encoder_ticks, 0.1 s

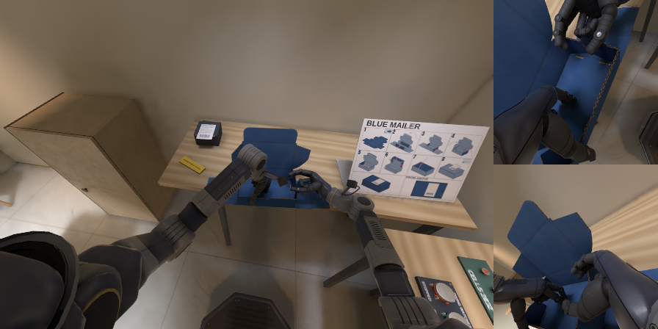R joints 44 30 -54 56 113 -57 -16, 557 -95 80, -10 98 -17, 99 10 -3, 47, tips 15 15 124, 24 78 125, 7 77 126, -10 40 67, -22 39 59. L joints 3 38 -40 74 21 -88 9, 501 30 35, -32 16 -93, -84 42 36, 89, tips 17 5 124, 21 -100 126, 6 -97 125, -10 -41 65, -21 -39 58. Torso joints 627. Base. Camera 108 12 666, 65 11 -75, 16 -99 0
2548,2389,1429,2682,3336,1395,1866,47,15,15,124,24,78,125,7,77,126,-10,40,67,-22,39,59,2085,2475,1598,2893,2283,1049,2149,89,17,5,124,21,-100,126,6,-97,125,-10,-41,65,-21,-39,58,627,0,0,2048

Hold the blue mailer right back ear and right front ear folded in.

2509,2387,1465,2622,3381,1372,1758,48,15,16,124,24,78,125,5,78,125,-10,40,66,-21,40,59,2080,2482,1598,2868,2295,1044,2139,87,15,3,125,23,-101,126,6,-97,125,-10,-41,65,-21,-39,58,626,0,0,2048
